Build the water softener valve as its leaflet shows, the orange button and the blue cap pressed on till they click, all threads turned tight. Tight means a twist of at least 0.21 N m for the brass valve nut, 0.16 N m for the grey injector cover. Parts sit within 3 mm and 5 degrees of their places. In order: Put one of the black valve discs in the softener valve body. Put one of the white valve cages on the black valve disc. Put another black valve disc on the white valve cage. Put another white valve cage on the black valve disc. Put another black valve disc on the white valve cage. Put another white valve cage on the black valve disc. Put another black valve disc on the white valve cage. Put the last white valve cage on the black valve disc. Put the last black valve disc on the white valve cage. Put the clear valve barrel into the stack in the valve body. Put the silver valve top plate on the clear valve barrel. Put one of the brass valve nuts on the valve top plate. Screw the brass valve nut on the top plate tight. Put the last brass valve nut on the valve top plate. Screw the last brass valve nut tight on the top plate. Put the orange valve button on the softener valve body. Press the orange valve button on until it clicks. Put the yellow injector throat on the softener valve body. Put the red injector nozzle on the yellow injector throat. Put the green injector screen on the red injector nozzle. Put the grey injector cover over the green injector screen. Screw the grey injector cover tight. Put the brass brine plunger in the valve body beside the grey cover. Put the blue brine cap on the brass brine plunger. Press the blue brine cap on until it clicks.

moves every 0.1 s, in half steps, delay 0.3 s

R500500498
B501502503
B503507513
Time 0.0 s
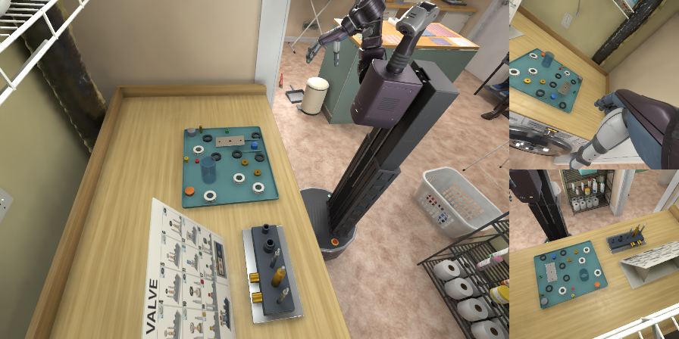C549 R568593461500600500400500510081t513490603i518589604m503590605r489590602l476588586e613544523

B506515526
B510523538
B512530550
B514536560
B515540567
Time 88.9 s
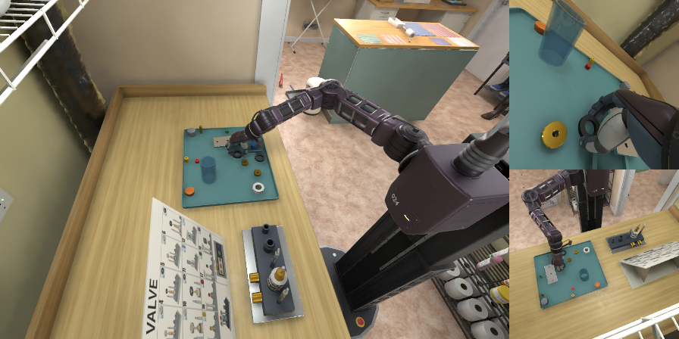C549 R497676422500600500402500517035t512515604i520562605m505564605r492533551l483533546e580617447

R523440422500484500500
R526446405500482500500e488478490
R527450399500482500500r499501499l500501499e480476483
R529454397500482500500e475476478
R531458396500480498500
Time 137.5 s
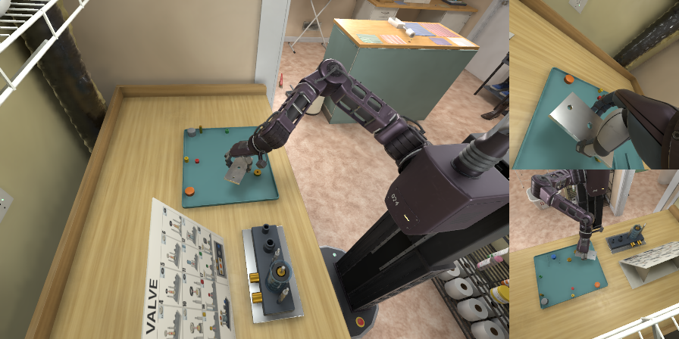C549 R501649377502600505404501528050t514508605i519571605m505571605r492535547l481535543e563587421

R532460392498472500500e490474447
R533460390498476500500t501528495i500486499m500487497r500501500e488476441
R533460390498480500500e490478437
R533464390496482501500e492478430
R535468389496486501500e496480425
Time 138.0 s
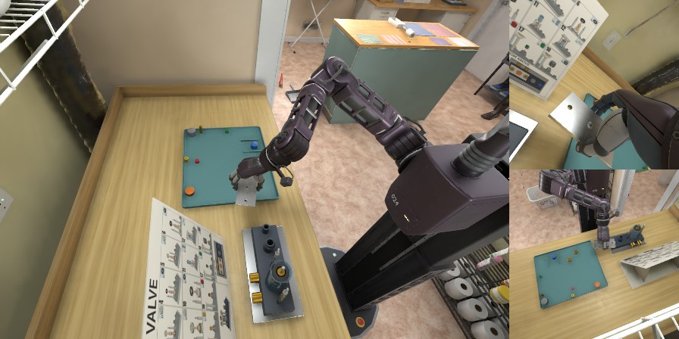C549 R508639349500600504400500501050t514508605i519571605m505571605r492535547l481535542e560580408

R538470391498490500500e498482419
R542476390498492500500e507476411
R546482389498492500500e514472407
R550496392498494500500e514484407
R551506398498496500500e514498414
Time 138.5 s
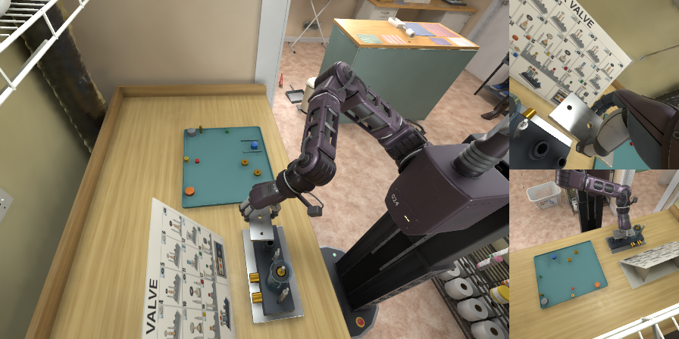C549 R517631321500600502401500489050t513508605i520571605m505571605r492536547l481535542e559575387

R544512422498498500500e509506433
R533512449498498500500e508506456
R519510474e504504477
hold
hold
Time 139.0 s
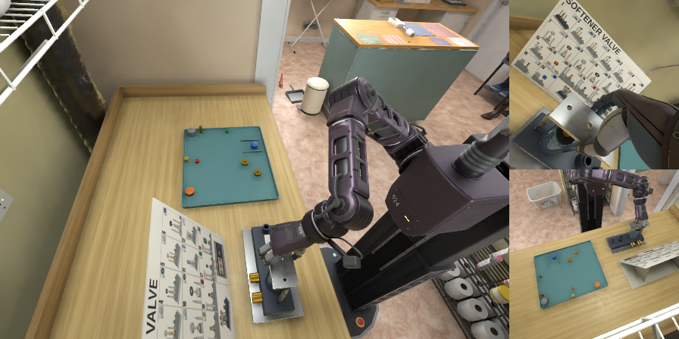C549 R527633298500600501401500486050t513508605i520571605m505571605r492536547l481535542e562574367

Rt500528494
hold
hold
hold
Rt502527495
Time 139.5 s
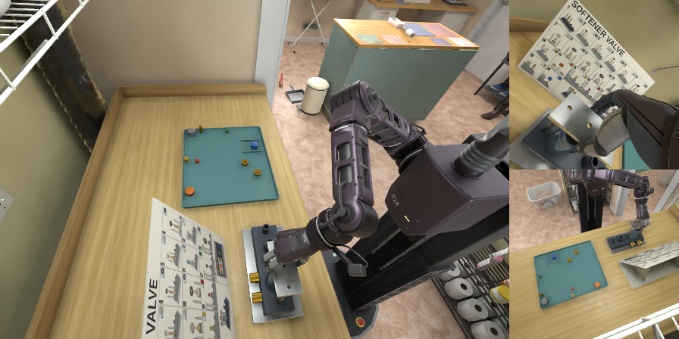C549 R528634297500600500401500485050t512508605i520571605m505571605r492536547l481535542e562574366

R502500502
hold
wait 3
R504500499500504500500t503527495
R504502499
R504504499
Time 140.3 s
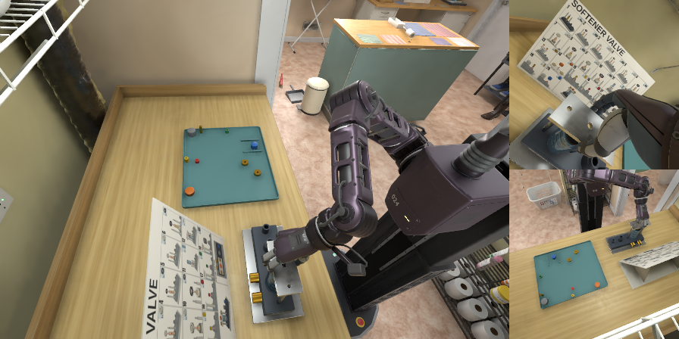C549 R528634297500600500401500485050t512508605i520571605m506571605r492536547l481535542e562574367

R502506500
R502508500
R502508500
R502510500
R502510500
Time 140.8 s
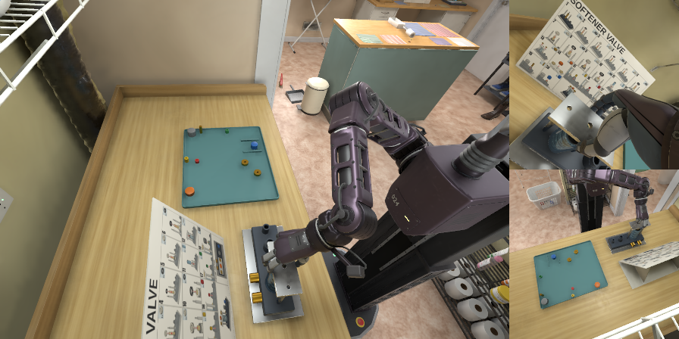C549 R528635297500600500401500487050t513508605i520571605m506571605r492536547l481535542e562575366

R504508499
R504508499
R502508500
R502510500
R502510500
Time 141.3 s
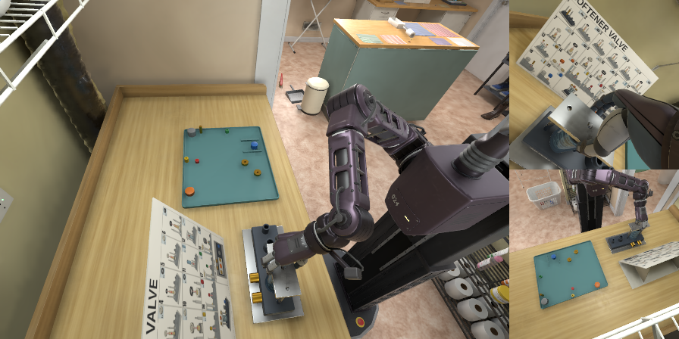C549 R528638297500600500401500487050t513508605i520571605m506571605r492536547l481535542e561576366

R504510499
R504508499
R502508500t503528495
R502508500
R502506500
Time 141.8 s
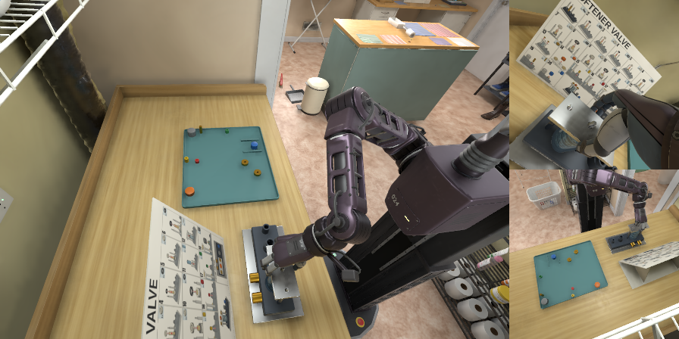C549 R528641297500600500401500487050t513508605i520571605m506571605r492536547l481535542e561577365

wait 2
R502500500t502521497i499490499m500490498
Rt500507500i500497500m500496500
Rt500499500i500501500m500501500
Rt500497500i500503500m500503500
Rt500496500i500505500m500505500
Rt500491500i500509500m500509500r500500503l500499503
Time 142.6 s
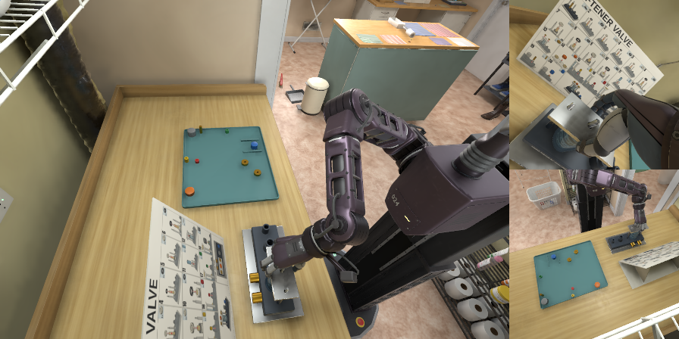C549 R528643297500600500401500487053t513506605i520572605m506572605r492536547l481535542e560578365

Rt499493500i500505500m500505500r500499503
Rt499497500i500502500r500498506l501498505
Rr500499504l500499502
R504496499t500502500l501498503
R504490499r500500502
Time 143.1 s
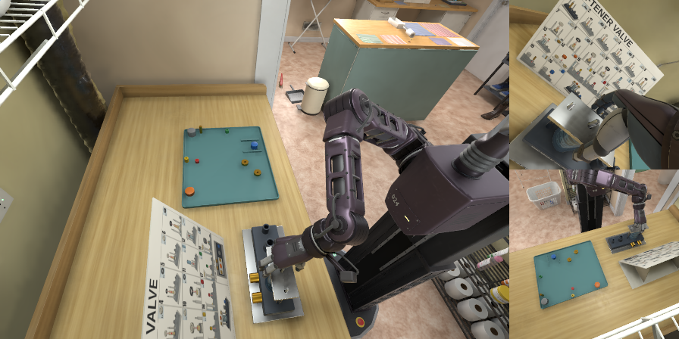C549 R528643297500600500401500487069t513498605i520579606m506579605r492535550l482534546e560578365

R502466500r500499502l501499502
R500442502t500505500i500495500m500494500r500499502l500501502e514472511
R498436519500494500500t500511500i500489500m500488500e512468530
R492446540500488500500t500511500i500489500m500488500e505474554
R482470575500484500500t499500500i500501500m499500500e493486587
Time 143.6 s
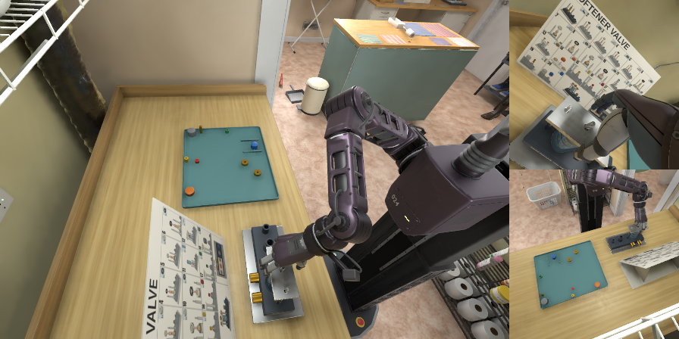C549 R528637297500600500401500487065t513501605i520578606m506578605r492534555l482532549e562575366

R473494601500482500500t500507500i500497500m499497500l500500499e489500610
R471512612500480500500t500503500i500496500m500497500l500499500e491512620
R473520611500480500500t500502500i500496500e497522619
R475526611500482500500t500501500m500498500e502528616
R476530609502484498500t501512498i499494499m500494499r500501499l500501499e507534611
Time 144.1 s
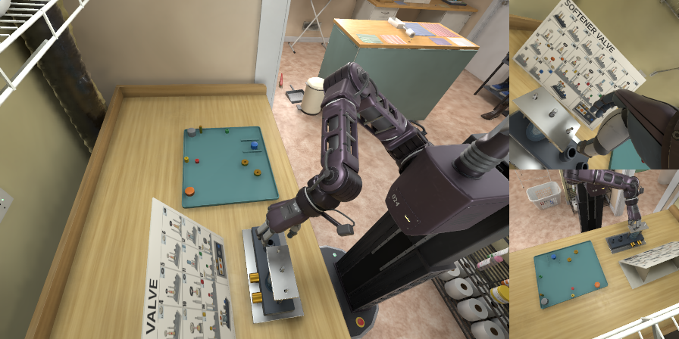C549 R523630317500600500404500473044t513512605i520569606m505568605r492533555l482533550e561573389

R478534608502484498500t500501500i500498500m500499500r500500501l500501500e515538605
R478536608500486500500t500499500i500499500m500501500r500500501e522542600
R478538608500488500500
R480540606500490500500
R480540606502492500500
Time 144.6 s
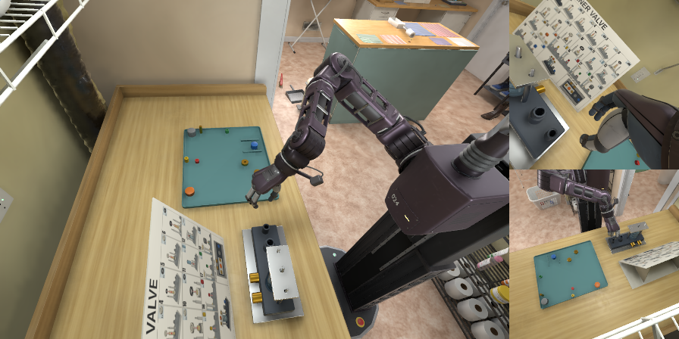C549 R516639346500600500409500459036t513515605i520564606m505564605r492534556l482533550e564582418

R482542607502494500500e539544572
R484544605500496500500e539550566
R484544603500496502500e541558561
R484544605
R484546605
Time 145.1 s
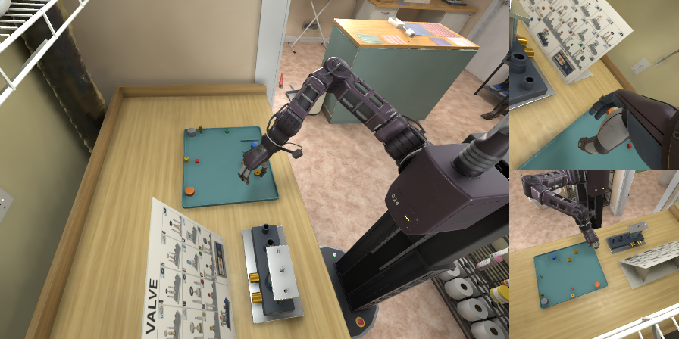C549 R511650375500600500412500453040t513513605i520565606m505566605r492534556l482533550e573594438

R486546603
R485544599
R487534580
R492524554
R497512527
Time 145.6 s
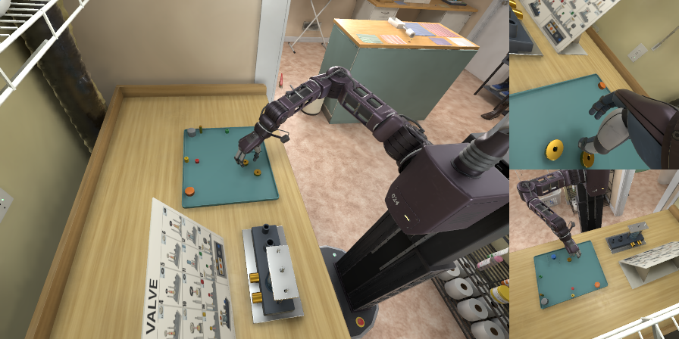C549 R507662403500600500412499452040t513513605i520565606m505566605r492534556l482533550e583606449

hold
hold
hold
hold
hold
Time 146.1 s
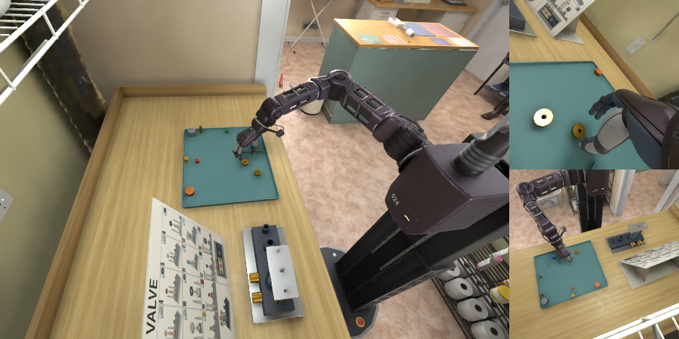C549 R506665410499600500412500452040t513513605i520565606m505566605r492534556l482533550e585609450

R499498496
hold
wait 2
R502524498
R502546498t500501500i500499500
R502550498t500507499i500496499m500497499r500500499
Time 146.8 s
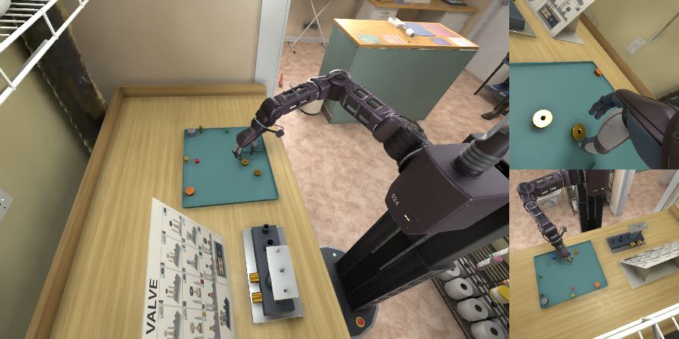C549 R505665410499600500412500452040t513513605i520565606m505566605r492534556l482533550e584609450

R502538498t500502500i500498500m500497500
R502520498t500508499i500496500m500496500
R504506497t500499500i500501500m500499500
Rr500500501
Rt500503500i500495500m500495500
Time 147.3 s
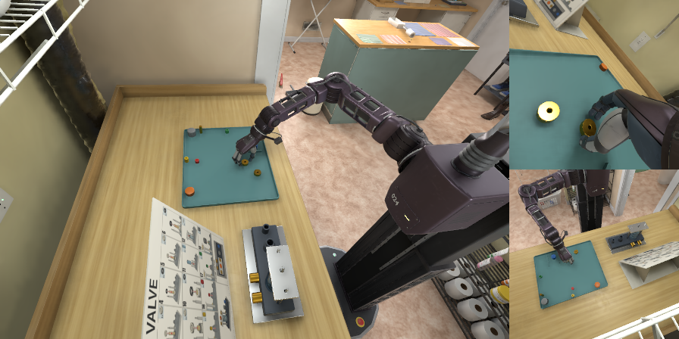C549 R505675410500600500412500452034t513517604i520563605m505563605r492534555l482533550e583611449

Rt500504500i500490500m500490500
hold
Rt500504500m500496500
Ri500499500
Rt501512497i499497498m500497498r500500498l501500499
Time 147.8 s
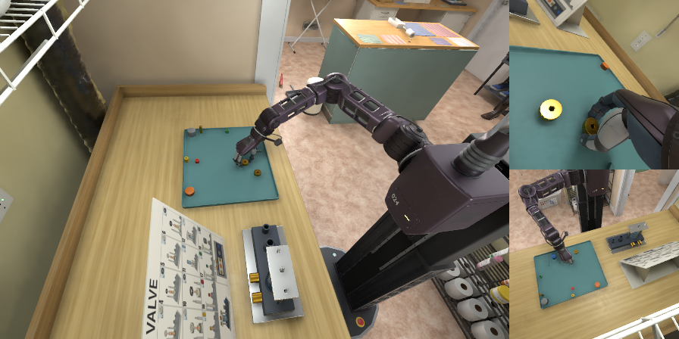C549 R505675410499600500412500452023t513520604i520556605m505557605r492534556l482533550e583611449

Rt502518495i499493498m500493497l501500498
Rt501514496i499494498m500494497r500500497
Ri499493498m499492497l500500498
Rr500500498l500500498
Ri499493498r500500498l500500498
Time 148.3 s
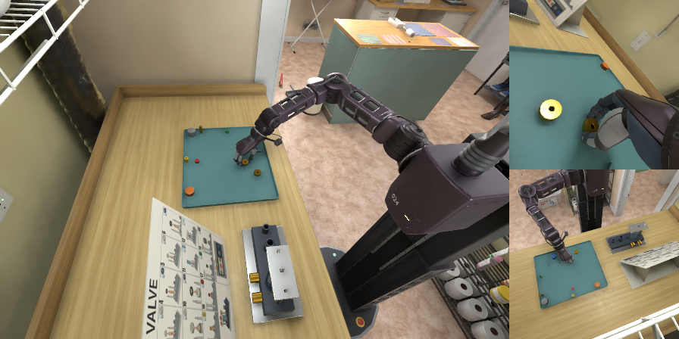C549 R505675410499600500412500452019t513523604i520554605m506556605r492533554l482533549e583611449

Rr500500498l500500498
hold
R502496498t500514496r500500498l500500498
R504486487
R508474470500498500500r500500498l500501498
R517464440500494500500
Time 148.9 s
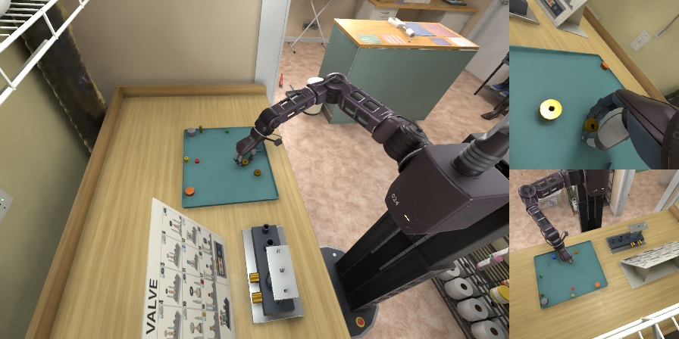C549 R505675410500600500412500452019t513522604i520553605m504555605r492533551l482533546e583611449

R522458414500492500500
R523454398500490500500r499501499l500501499
R522454396500488500500t501516495i499493498m500491497
R522454396500488500500t502518495i499492498e465468466
R520454396500488498500t502520493i498491497m500489496r500501499
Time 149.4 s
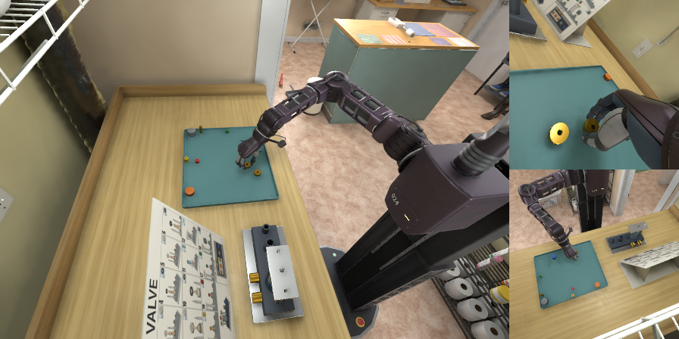C549 R508667396500600500414500448019t512522604i520553605m504555605r492533549l482534543e580608447

R518454397500488498500t502519494
R520454394500486500500r500501499
R520454396500484500500r500501499
R518454397500484500500e464462442
R516454397500484500500
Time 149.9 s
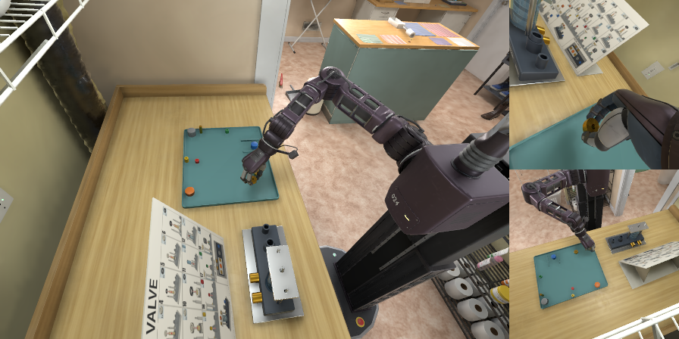C549 R513656370500600500421500439018t513523604i519553605m504555605r492535547l482535543e569600436

R516454395500482500500
R516456395498482500500
R516456395498480500500e473472426
R518458395500480500500
R518458393500478502500
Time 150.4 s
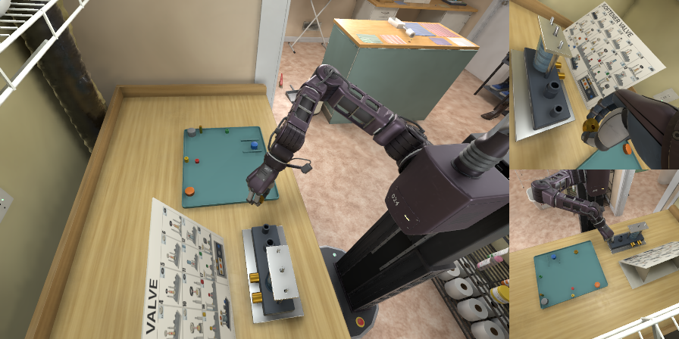C549 R517644343500600501431501428018t513523604i519553605m504555605r492536547l482535543e560592418

R520462392498478502500
R520466394498478500500
R524470391500476500500e490494408
R527478391500476500500e496496405
R533490396498476500500t501520493r500501500e497506411
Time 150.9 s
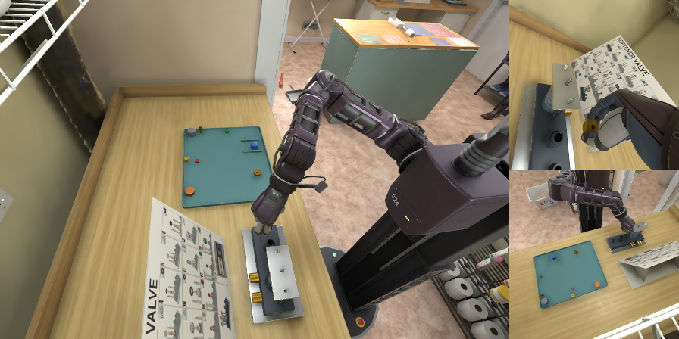C549 R521634315500600500446500416018t513523604i519553605m504555605r492536547l482535543e554587396

R536504405498478500500e499514421
R535514430498482502500
R530520455500486502500
R519514480
R507506495t500513496i500495498m501492497
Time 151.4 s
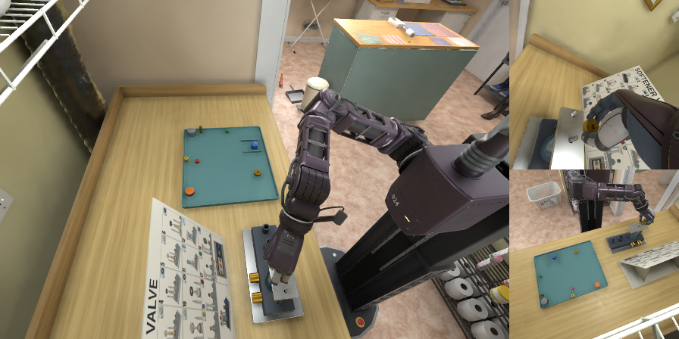C549 R528631289500600500464500407018t512523604i519553605m504555605r492536547l482535543e553589375

hold
hold
Ri499495499
hold
hold
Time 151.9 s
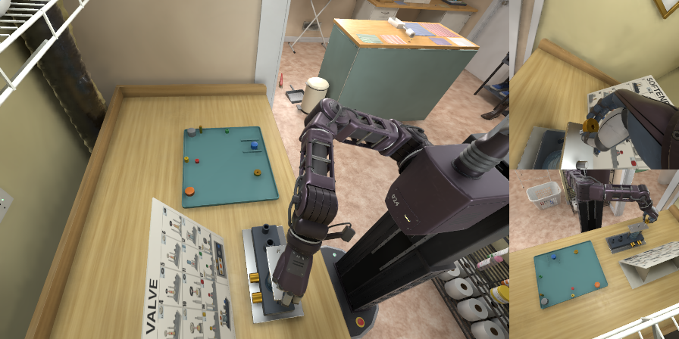C549 R531634285500600500469500405019t512522604i520552605m506555605r492536547l482535543e553590372

hold
hold
R504500501
hold
hold
Rt502514497m499492497
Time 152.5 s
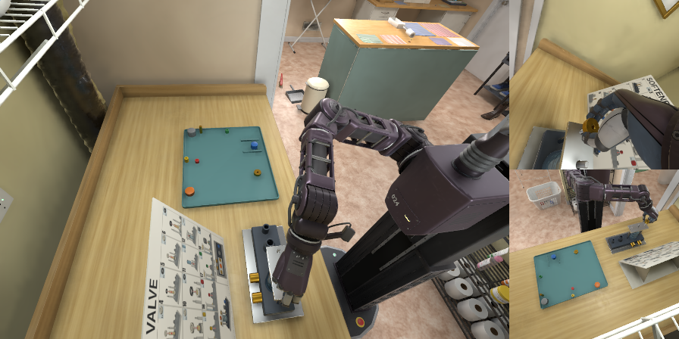C549 R531634285500600500468500405019t512522604i520553605m506555605r492536547l482535543e553590373

hold
hold
R504502499
R504506499
R502510500
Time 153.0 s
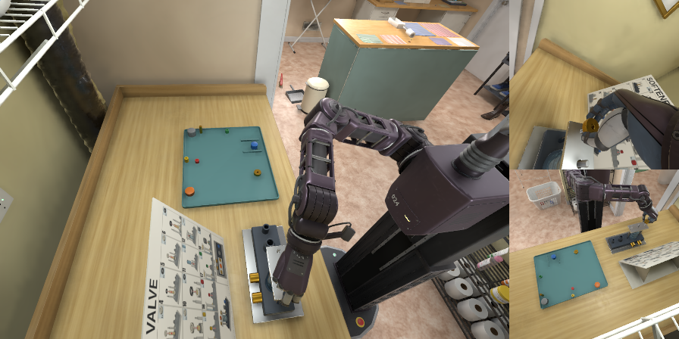C549 R531634286500600500468500405019t512522604i520553605m505555605r492536547l482535543e553590373

R502510500
R504510499
R504510499
R504508501
R504508501
